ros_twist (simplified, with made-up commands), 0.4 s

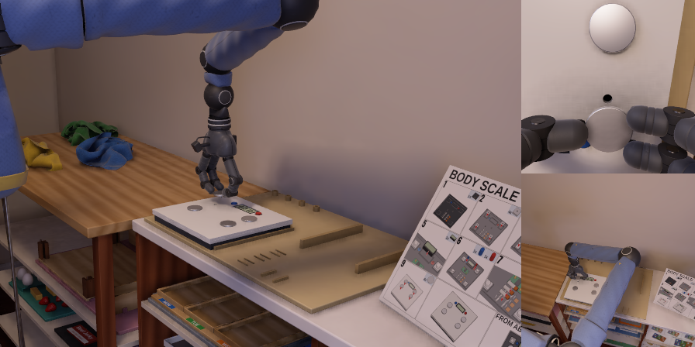R 733 34 69, 3 1 -100, -1 100 1, 28, tips 0 -27 158, 15 23 160, -15 23 160. Base. Camera -240 -1405 588, 59 77 -26, 80 -61 2

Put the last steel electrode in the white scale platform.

twist: {linear: {x: -0.025, y: -0.002, z: -0.012}, angular: {x: 0.04, y: 0.04, z: 0.00}}
gripper: {position: 0.013}
thumb: {thumb_x: 0.000, thumb_y: 0.000, thumb_z: 0.000}
index: {index_x: 0.000, index_y: 0.000, index_z: 0.000}
middle: {middle_x: 0.000, middle_y: 0.000, middle_z: 0.000}
cmd_vel: {linear: {x: 0.000, y: 0.000}, angular: {z: 0.000}}
